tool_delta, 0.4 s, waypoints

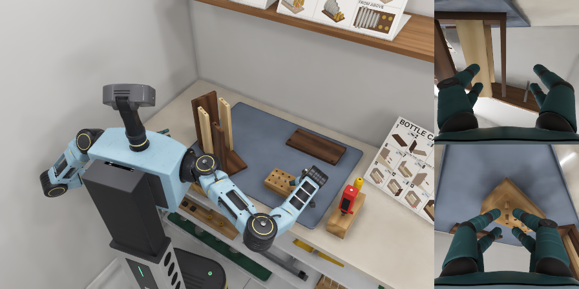R 242 1203 934, -7 87 50, -99 0 -13, 18, tips 19 -17 131, 19 17 131, -19 17 131, -19 -17 131. L -299 1173 1219, 85 0 53, -53 0 85, 86, tips 19 51 131, 19 -51 131, -19 -51 131, -19 51 131. Base. Camera 1291, -6 71 71, 100 8 0

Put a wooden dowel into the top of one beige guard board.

R504501510500500500501t500500501i500500500m500500500r500500500 L500500500500500500501t500500500i500500500m500499500r500500500 B500500500
